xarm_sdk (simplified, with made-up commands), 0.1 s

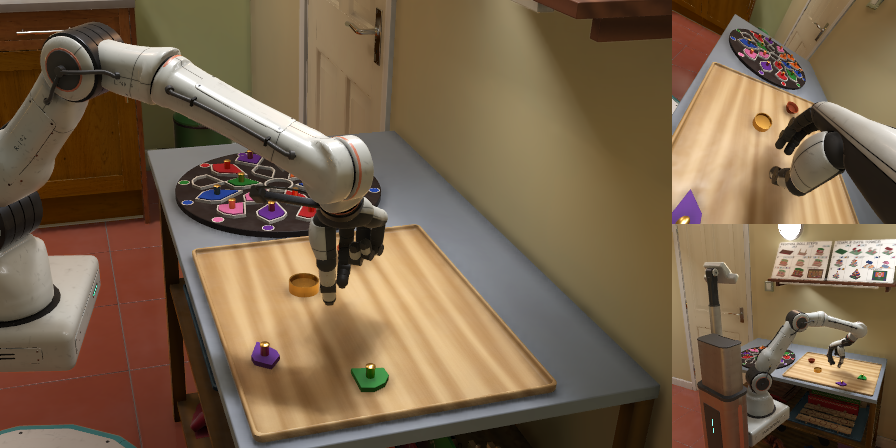R 617 -149 78, 0 1 -100, 24 97 1, 34, tips 22 39 177, 34 94 178, 9 94 178, -14 57 94, -31 56 85. Base. Camera 508 -1400 789, 8 90 -43, 100 -8 2
arm.set_servo_cartesian([617.3, -149.3, 78.3, 179.4, -0.2, 166.4])
arm.set_gripper_position(209)
arm.move_thumb(21.5, 38.9, 176.5)
arm.move_index(33.6, 93.7, 177.7)
arm.move_middle(9.0, 93.7, 177.6)
arm.move_ring(-14.4, 57.4, 93.5)
arm.move_little(-30.7, 55.6, 84.9)
base.move(0.0, 0.0, 0.0)

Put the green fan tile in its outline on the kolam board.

arm.set_servo_cartesian([633.6, -210.9, 77.3, 179.8, 0.0, 160.4])
arm.set_gripper_position(210)
arm.move_thumb(21.6, 38.3, 176.5)
arm.move_index(33.7, 94.1, 177.7)
arm.move_middle(9.0, 94.2, 177.5)
arm.move_ring(-13.9, 57.5, 92.8)
arm.move_little(-30.3, 55.7, 84.8)
base.move(0.0, -0.1, 0.0)
